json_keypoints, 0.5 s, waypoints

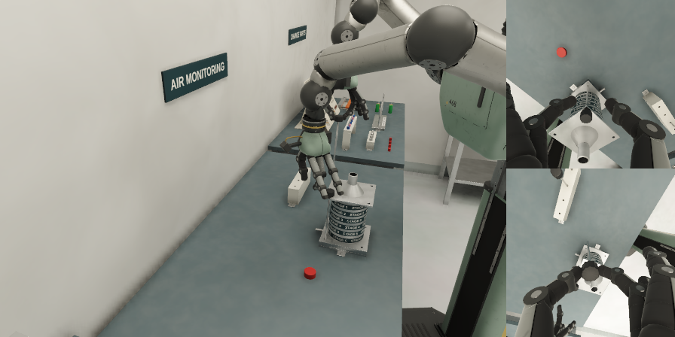R 427 -154 357, -3 -1 -100, -100 -8 3, 19, tips 0 -20 144, 23 78 145, 0 17 146, -23 78 145. L 544 46 236, -1 -1 -100, 37 -93 1, 40, tips 0 30 145, 23 -103 129, 0 -28 146, -23 -103 129. Base. Camera 721 896 681, -2 -90 -43, -100 3 -1
{"right": {"points": [430.6, -152.9, 476.5, 446.3, -152.1, 355.9, 407.4, -155.0, 357.2], "thumb": [0.0, -20.0, 144.2], "index": [23.0, 77.9, 145.3], "middle": [0.0, 16.8, 145.6], "ring": [-23.0, 77.6, 145.0]}, "left": {"points": [545.1, 47.5, 356.4, 555.4, 18.6, 236.6, 533.1, 74.0, 236.2], "thumb": [0.0, 29.9, 144.7], "index": [23.0, -102.7, 128.9], "middle": [0.0, -27.5, 146.4], "ring": [-23.0, -102.7, 128.9]}, "base": [0.0, 0.0, 0.000]}

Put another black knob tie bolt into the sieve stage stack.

{"right": {"points": [369.5, -44.5, 493.7, 377.2, -45.1, 373.3, 352.7, -43.9, 374.2], "thumb": [0.0, -2.6, 137.2], "index": [23.0, 77.6, 145.4], "middle": [0.0, -8.5, 134.2], "ring": [-23.0, 77.5, 145.1]}, "left": {"points": [544.8, 48.7, 356.6, 555.1, 19.7, 236.8, 532.9, 75.1, 236.4], "thumb": [0.0, 29.4, 144.7], "index": [23.0, -102.7, 129.2], "middle": [0.0, -28.3, 146.4], "ring": [-23.0, -102.7, 129.2]}}
